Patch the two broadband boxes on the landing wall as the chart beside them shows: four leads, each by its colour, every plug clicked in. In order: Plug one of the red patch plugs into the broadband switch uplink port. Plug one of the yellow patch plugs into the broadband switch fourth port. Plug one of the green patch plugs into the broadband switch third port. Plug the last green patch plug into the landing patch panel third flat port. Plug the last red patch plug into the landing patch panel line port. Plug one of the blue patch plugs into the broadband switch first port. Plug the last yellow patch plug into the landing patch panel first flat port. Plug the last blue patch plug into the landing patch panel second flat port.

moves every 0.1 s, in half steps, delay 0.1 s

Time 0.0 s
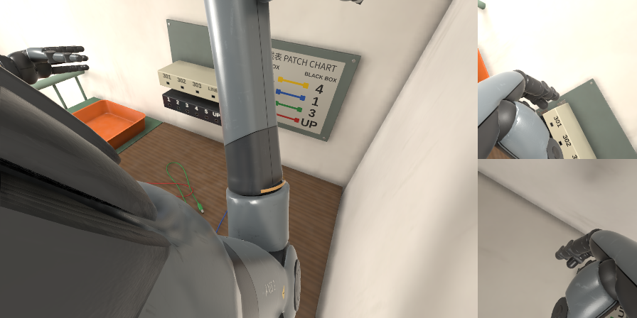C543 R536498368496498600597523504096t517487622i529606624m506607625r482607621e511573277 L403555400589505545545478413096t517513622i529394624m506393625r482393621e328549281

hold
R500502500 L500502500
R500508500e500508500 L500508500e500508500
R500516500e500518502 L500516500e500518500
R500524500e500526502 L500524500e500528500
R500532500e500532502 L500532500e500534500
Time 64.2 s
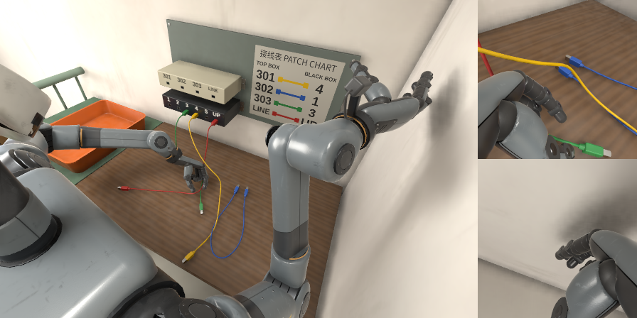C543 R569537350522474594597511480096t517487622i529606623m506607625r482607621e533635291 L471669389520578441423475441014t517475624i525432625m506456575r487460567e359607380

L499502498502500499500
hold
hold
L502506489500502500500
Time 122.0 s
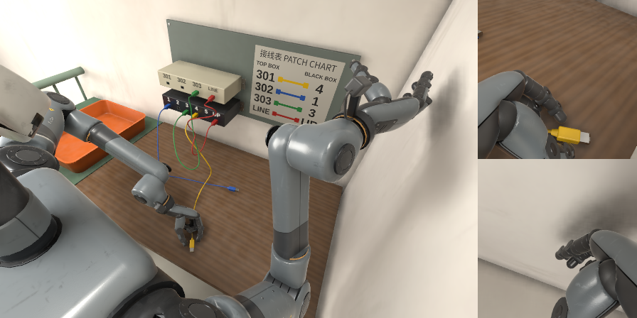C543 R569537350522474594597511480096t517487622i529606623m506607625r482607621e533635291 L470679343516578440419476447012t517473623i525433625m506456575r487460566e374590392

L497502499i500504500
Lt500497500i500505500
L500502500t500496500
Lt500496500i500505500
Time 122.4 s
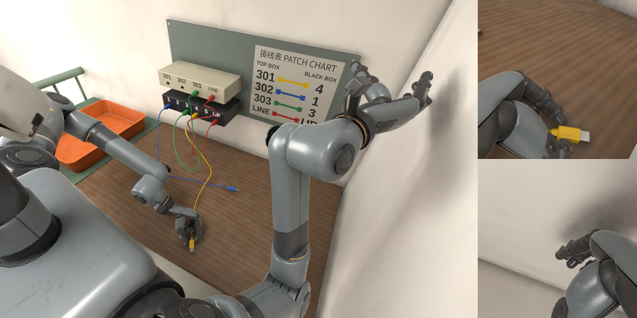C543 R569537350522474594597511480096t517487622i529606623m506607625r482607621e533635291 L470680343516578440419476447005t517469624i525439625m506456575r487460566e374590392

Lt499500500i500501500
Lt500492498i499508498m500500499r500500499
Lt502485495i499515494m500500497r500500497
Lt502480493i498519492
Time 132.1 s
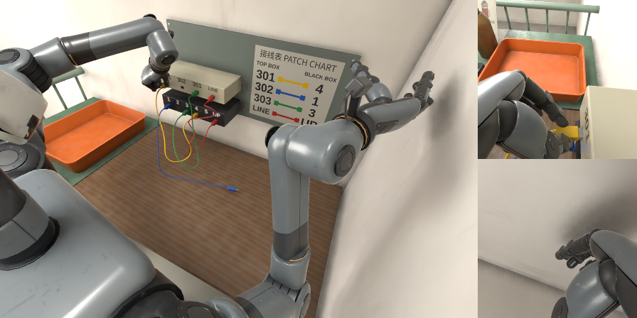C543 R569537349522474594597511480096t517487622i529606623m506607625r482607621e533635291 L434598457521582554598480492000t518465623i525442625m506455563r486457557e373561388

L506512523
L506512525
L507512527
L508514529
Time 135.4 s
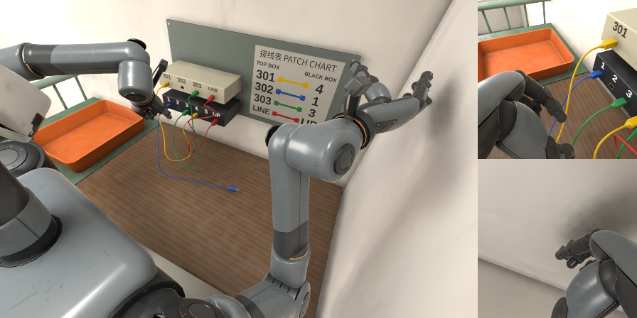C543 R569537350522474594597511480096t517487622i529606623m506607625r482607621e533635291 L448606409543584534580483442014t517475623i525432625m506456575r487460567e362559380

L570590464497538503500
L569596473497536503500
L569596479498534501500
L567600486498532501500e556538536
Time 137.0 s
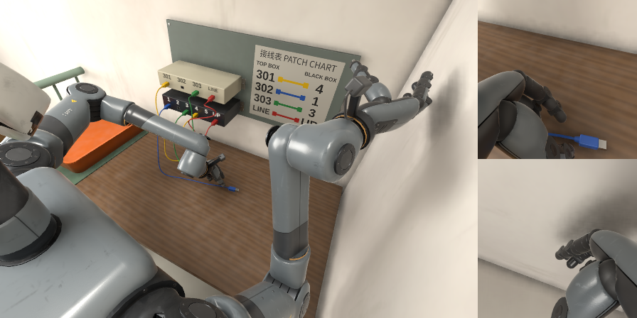C543 R569537350522474594597511480096t517487622i529606623m506607625r482607621e532635291 L492667401550586498527482405014t517475623i525432625m506456575r487460567e397585397

hold
hold
hold
L508510497499502496500
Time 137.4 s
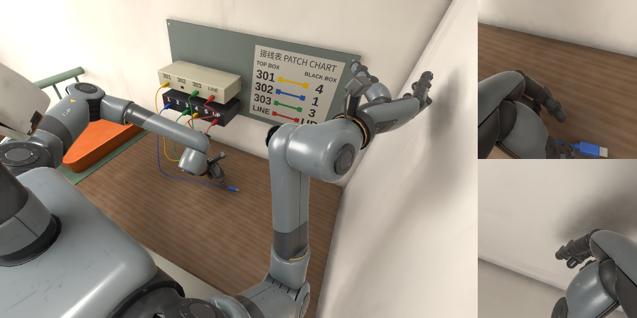C543 R569537350522474594597511480096t517487622i529606623m506607625r482607621e532635291 L492667403550586498527482405014t517475623i525432625m506456575r487460567e397585397

L518520496499504490500
L527530497497508484500
L531538498496510482500
L524534496497506486500
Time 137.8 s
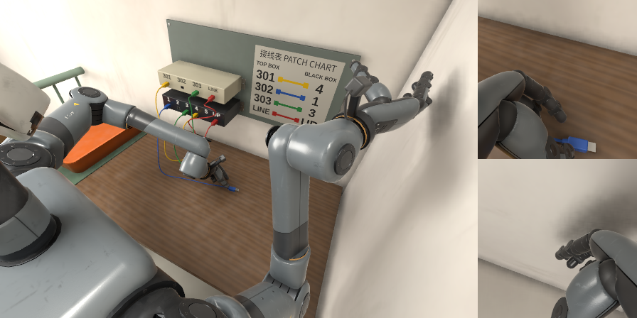C543 R569537350522474594597511480096t517487622i529606623m506607625r482607621e532635291 L498673402558581493520477405014t517475623i525432625m506456575r487460567e398590397

L512528498499504492500
L506522498
L500520500
L500514500
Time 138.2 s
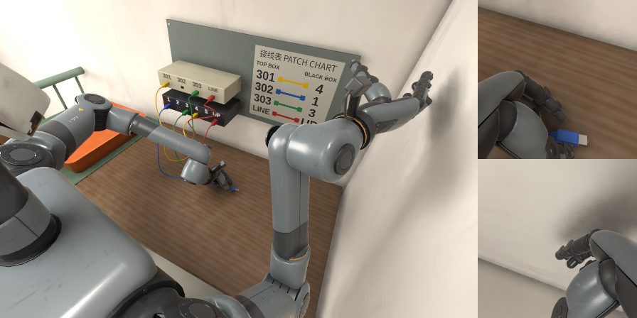C543 R569537350522474594597511480096t517487622i529606623m506607625r482607621e532635291 L500678401561579492517476404014t517475623i525432625m506456575r487460567e399593397

L500510500
L500506500
hold
hold
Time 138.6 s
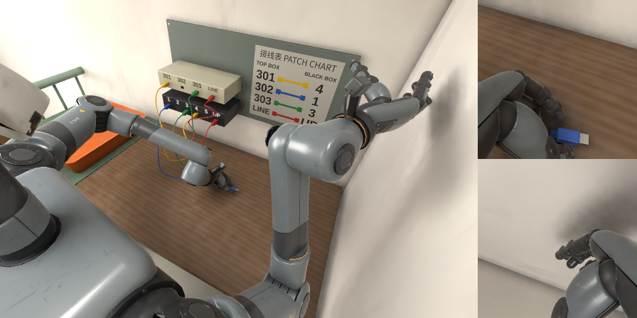C543 R569537350522474594597511480096t517487622i529606623m506607625r482607621e532635291 L500679402561578492517477404014t517475623i525433625m506456575r487460567e399594397

hold
L499502498t500496500i500504500
hold
Lt500496500i500505500
Lt500496500i500505500
Li500505500
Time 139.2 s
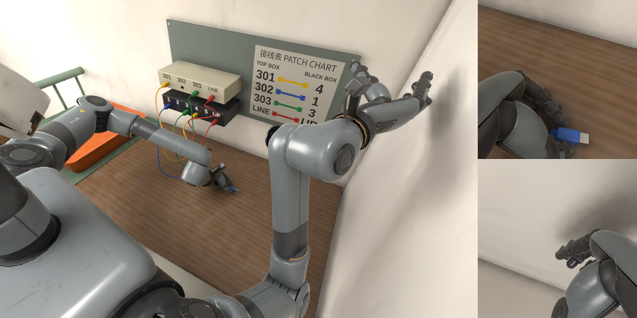C543 R569537350522474594597511480096t517487622i529606623m506607625r482607621e532635291 L500680401561579492517477404008t517471623i525437625m506456575r487460567e399594397

L500502500t500496500i500505500
Lt500496500i500501500
Lt501494499i500507498m500500499r500500499
Lt502487496i499514495m500500497r500500497
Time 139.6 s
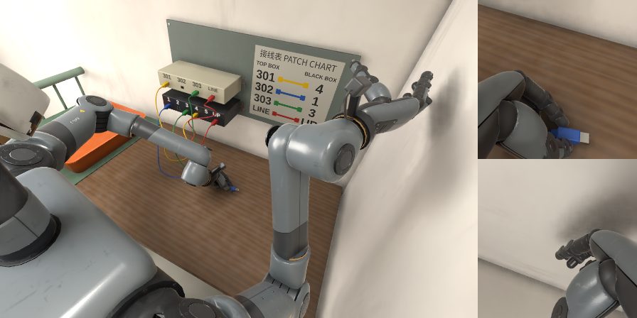C543 R569537350522474594597511480096t517487622i529606623m506607625r482607621e532635291 L500680401561579492517477404004t517468624i525440625m506456575r487460567e399594397

Lt502484495i499517494
Lt501490497i499511496m500500497r500500497
Lt501491498i499510497m500500497r500500497
Lt502489497i499512496m500500497r500500497
Lt502487496i499514495m500500497r500500497
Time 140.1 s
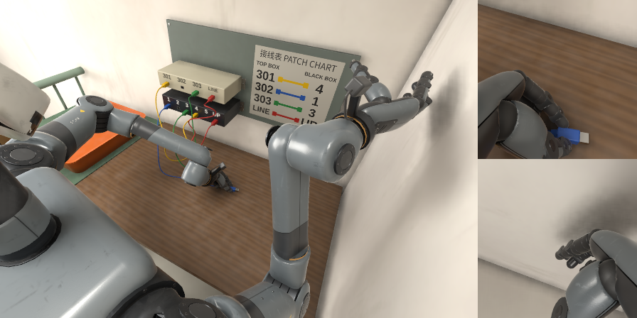C543 R569537350522474594597511480096t517487622i529606623m506607625r482607621e532635291 L500680401561579492517476404002t516468624i524442625m506456570r487459562e399594397

Lt502484495i499516494m500500497r500500497
Lt502482495i498517493m500500497
L499500498t503481494i499519492m500500497r500499497
L499492498m500500497
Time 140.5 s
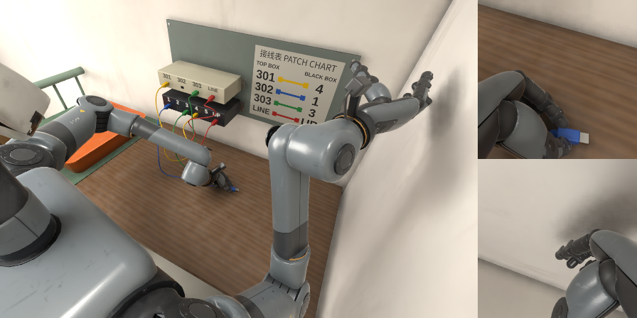C543 R569537350522474594597511480096t517487622i529606623m506607625r482607621e532635291 L500680401561579492517476404001t516467624i524442625m506456566r487459559e399594397

L500482500t503481494m500499498
L501466497t503486496i499514495m500499498r500499499
L499458490t503491498i499510497
L497454478500498500500r500499499e495470504
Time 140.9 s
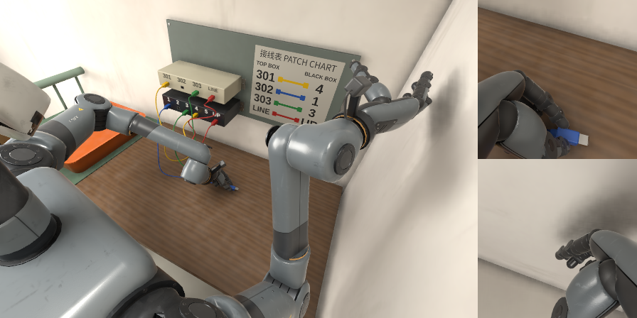C543 R569537351522474594597511480096t517487622i529606623m506607625r482607621e532635291 L499675401561579492517476404001t514467623i524442625m506455563r487458557e397591397

L492456465
L482452460500492500500t503489497i499511496
L470444460500486500500t503487496i499512495
L456428470500480500500t503485495i499514494
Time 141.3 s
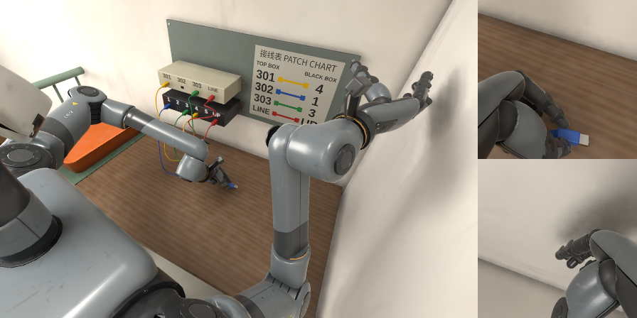C543 R569537350522474594597511480096t517487622i529606623m506607625r482607621e533635291 L496664394562579494522476405002t515468624i524442625m506455563r486457556e395585397

L444414483500474500500t503483495i499516494
L439402495500470500500t504482494i499517493
L435398501498466501500t504481494i498519492
L433400508498464501500
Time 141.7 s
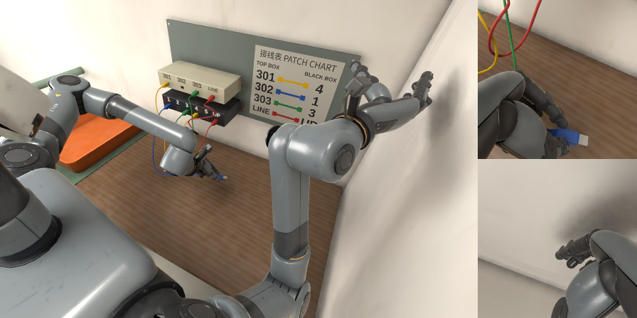C543 R569537350522474594597511480096t517487622i529606623m506607625r482607621e533635291 L482642391561578509543476413001t514466623i524443625m506455563r486457556e386575395

L431400515500462500500
L430404519500460500500t505481494
L431406526500458500500
L430410536501454502500
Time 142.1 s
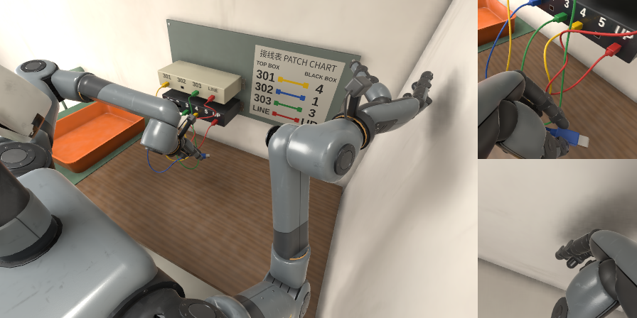C543 R569537350522474594597511480096t517487622i529606623m506607625r482607621e533635291 L469624395558578524563476427001t513466623i524443625m506455563r486457556e375565390

L429416545499452503500e463464472
L428426556498450501500
L430434568500448500500
L434446579500446500500
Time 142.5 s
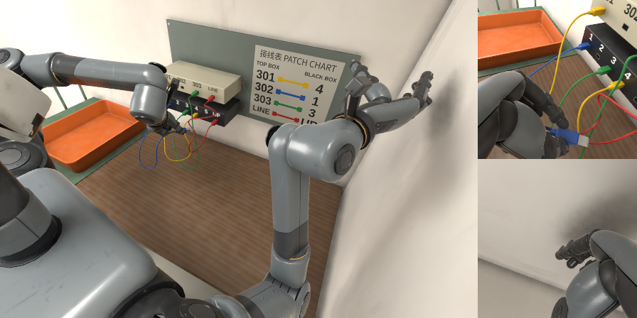C543 R569537350522474594597511480096t517487622i529606623m506607625r482607621e533635291 L451605408543579545587476458001t513466623i524443625m506455563r486457556e367560384

L441458587500446500500
L459472592500452500500
L477484590500460500500
L496492577501472502500
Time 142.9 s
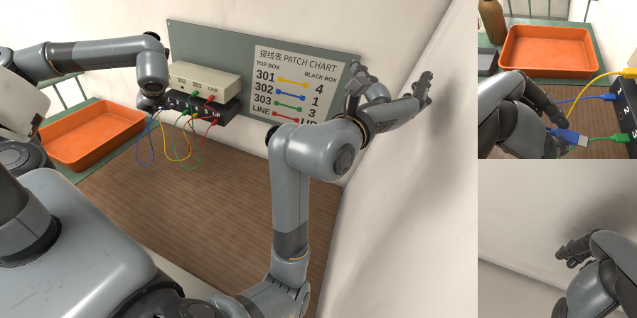C543 R569537350522474594597511480096t517487622i529606623m506607625r482607621e533635291 L441598428525579556597476491001t513466623i524443625m506455563r486457556e369560386

L508496563503482501500
L512498542502490499500t506481494e530496513
L510498524502494499500e521490506
L506498511t506484495i498517493
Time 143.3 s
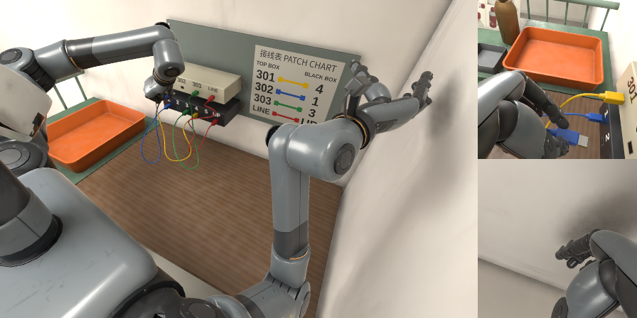C543 R569537351522474594597511480096t517487622i529606623m506607625r482607621e533635291 L443598438519579558597476500001t513466623i524443625m506455563r486457556e376560389

Lt506490497i499512495
Lt505491498i499510497
hold
hold
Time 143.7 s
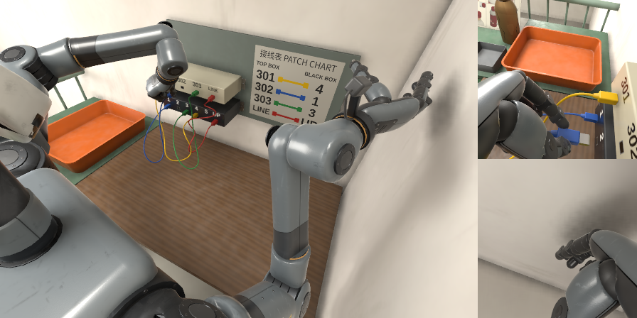C543 R569537350522474594597511480096t517487622i529606623m506607625r482607621e533635291 L443598438519578559597476501002t516468624i524442626m506455563r486457556e376560389

Lt502490497i499510496
hold
hold
hold
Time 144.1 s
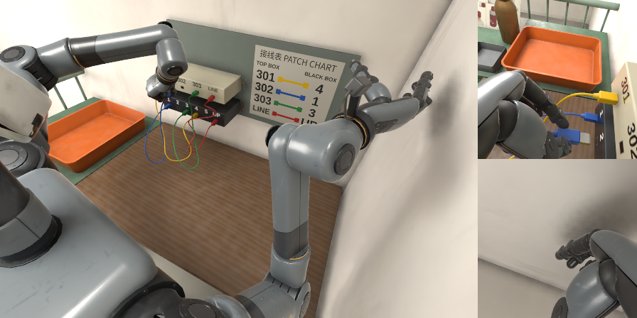C543 R569537350522474594597511480096t517487622i529606623m506607625r482607621e533635291 L443598438519578559597476500002t516468624i524442625m506455563r486457556e376560389

hold
hold
hold
L504500505
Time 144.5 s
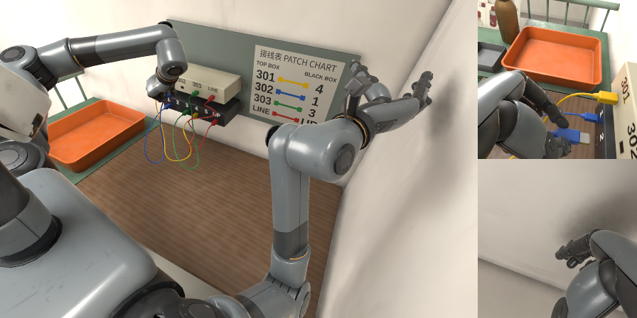C543 R569537350522474594597511480096t517487622i529606623m506607625r482607621e533635291 L443598438519578559597476500002t516468624i524442625m506455563r486457556e376560389

L507500515498502501500
L511500526
L515500531497504499500
L513500527497504499500
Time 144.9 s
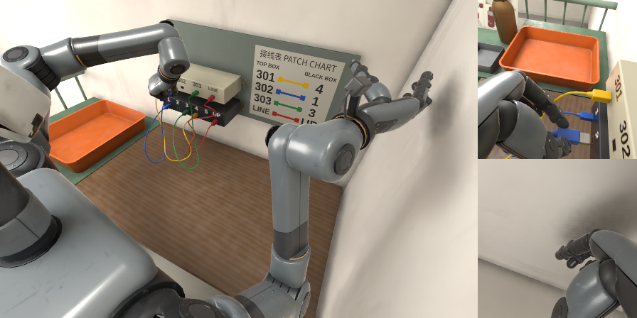C543 R569537350522474594597511480096t517487622i529606623m506607625r482607621e533635291 L446598443520579557597476499002t516468624i524442625m506455563r486457556e379560390

L508498518
hold
L501500502t501490497
L500500500
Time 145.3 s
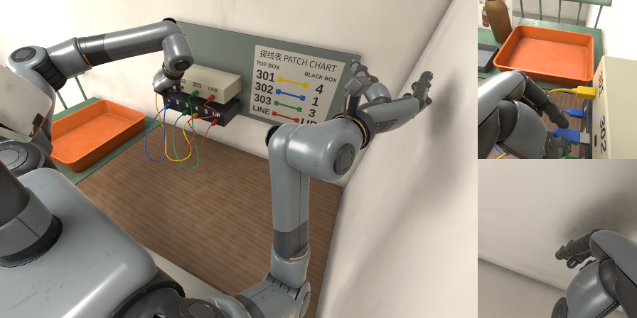C543 R569537350522474594597511480096t517487622i529606623m506607625r482607621e533635291 L447598446521580557597476499002t515468624i524442625m506455563r486457556e381560391

hold
hold
hold
L500500500497496499500
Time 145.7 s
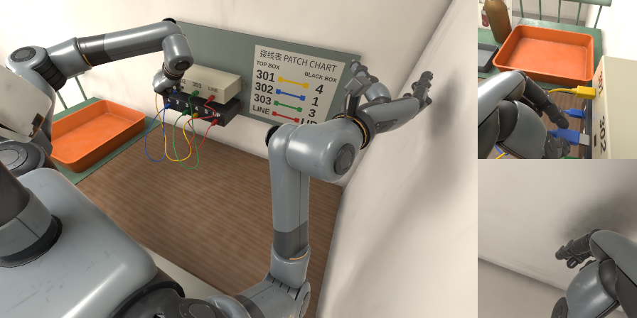C543 R569537350522474594597511480096t517487622i529606623m506607625r482607621e533635291 L447598446521580557597476499002t514467623i524442625m506455563r486457556e381560391

L503498501497492497500
L504498505499492496500
L505500509499494498500
L505500509
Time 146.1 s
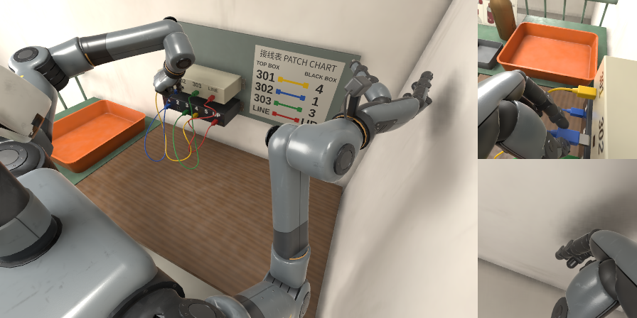C543 R569537350522474594597511480096t517487622i529606623m506607625r482607621e533635291 L447598446520580557596474504002t514467623i524442625m506455563r486457556e383561391

L503500509
L503500509
L503500509
L506502511t503490497
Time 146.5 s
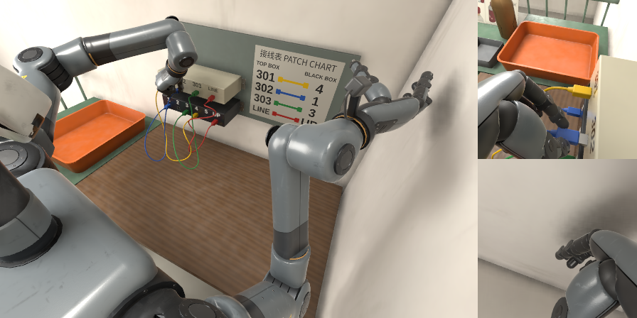C543 R569537350522474594597511480096t517487622i529606623m506607625r482607621e533635291 L448597448519580557596474505002t514467623i524442625m506455563r486457556e384561392

Lt504488497i499513495
L504504507t504487496i499515494
Lt505486496i499517493
Lt505484495i498518492
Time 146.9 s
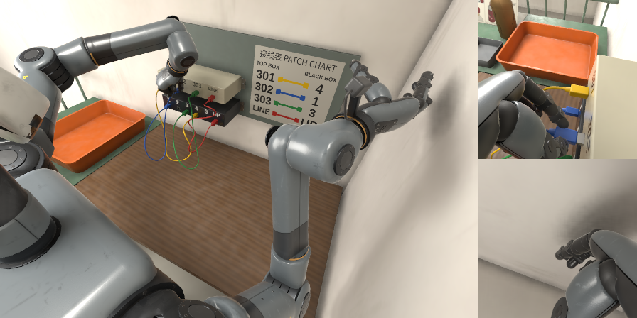C543 R569537350522474594597511480096t517487622i529606623m506607625r482607621e533635291 L449598449519580557596474505000t513465623i524442625m506455563r486457556e385561392

Lt506483495i499520492
hold
L504504507
L506504506i498520491
